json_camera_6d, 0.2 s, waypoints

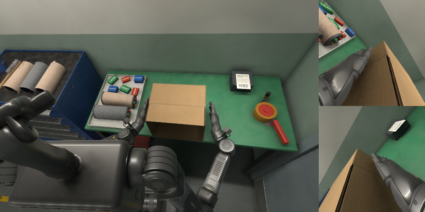R 210 41 921, -81 -39 44, 59 -63 51, 28, tips 55 104 74, 26 140 101, 4 153 102, -18 145 97, -40 123 85. L -9 23 959, 96 -26 12, 27 70 -66, 30, tips 55 -104 74, 26 -144 97, 5 -154 102, -18 -145 97, -40 -124 85. Base. Camera 945, -12 -53 -84
{"right": {"position": [0.210, 0.041, 0.921], "rotation": [-0.081, -0.669, -0.739, 0.587, -0.631, 0.507], "gripper": 0.028, "thumb": [0.055, 0.104, 0.074], "index": [0.026, 0.140, 0.101], "middle": [0.004, 0.153, 0.102], "ring": [-0.018, 0.145, 0.097], "little": [-0.040, 0.123, 0.085]}, "left": {"position": [-0.009, 0.023, 0.959], "rotation": [-0.090, -0.663, -0.743, 0.274, 0.701, -0.659], "gripper": 0.030, "thumb": [0.055, -0.104, 0.074], "index": [0.026, -0.144, 0.097], "middle": [0.005, -0.154, 0.102], "ring": [-0.018, -0.145, 0.097], "little": [-0.040, -0.124, 0.085]}, "base": [0.000, 0.000, 0.000]}

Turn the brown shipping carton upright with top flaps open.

{"right": {"position": [0.198, 0.037, 0.927], "rotation": [-0.081, -0.669, -0.739, 0.582, -0.633, 0.510], "gripper": 0.028, "thumb": [0.055, 0.104, 0.074], "index": [0.027, 0.142, 0.099], "middle": [0.004, 0.153, 0.102], "ring": [-0.017, 0.145, 0.098], "little": [-0.041, 0.122, 0.085]}, "left": {"position": [0.007, 0.024, 0.959], "rotation": [-0.091, -0.663, -0.744, 0.282, 0.699, -0.657], "gripper": 0.029, "thumb": [0.055, -0.104, 0.074], "index": [0.026, -0.144, 0.097], "middle": [0.005, -0.154, 0.102], "ring": [-0.018, -0.145, 0.097], "little": [-0.040, -0.125, 0.084]}, "base": [0.000, 0.000, 0.000]}
